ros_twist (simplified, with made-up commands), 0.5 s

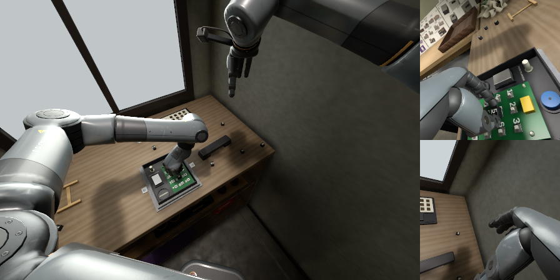R 606 36 380, 0 0 -100, 100 0 0, 96, tips 17 -13 122, 29 106 123, 6 107 125, -18 107 121. L 448 225 51, 0 1 -100, 88 -48 0, 5, tips 16 -31 124, 25 -60 126, 6 -44 68, -13 -41 60. Base. Head 11 48. Camera 127 16 642, 65 13 -75, 20 -98 0

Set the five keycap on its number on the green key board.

right_twist: {linear: {x: 0.000, y: 0.000, z: 0.000}, angular: {x: 0.00, y: 0.00, z: 0.00}}
right_gripper: {position: 0.096}
right_thumb: {thumb_x: 0.000, thumb_y: 0.000, thumb_z: 0.000}
right_index: {index_x: 0.000, index_y: 0.000, index_z: 0.000}
right_middle: {middle_x: 0.000, middle_y: 0.000, middle_z: 0.000}
right_ring: {ring_x: 0.000, ring_y: 0.000, ring_z: 0.000}
left_twist: {linear: {x: 0.000, y: 0.000, z: 0.000}, angular: {x: 0.00, y: 0.00, z: 0.00}}
left_gripper: {position: 0.008}
left_thumb: {thumb_x: -0.002, thumb_y: 0.018, thumb_z: 0.004}
left_index: {index_x: 0.000, index_y: -0.019, index_z: 0.005}
left_middle: {middle_x: 0.000, middle_y: 0.000, middle_z: 0.000}
left_ring: {ring_x: 0.000, ring_y: 0.000, ring_z: 0.000}
cmd_vel: {linear: {x: 0.000, y: 0.000}, angular: {z: 0.000}}
head: {pan: 0.00, tilt: 0.00}
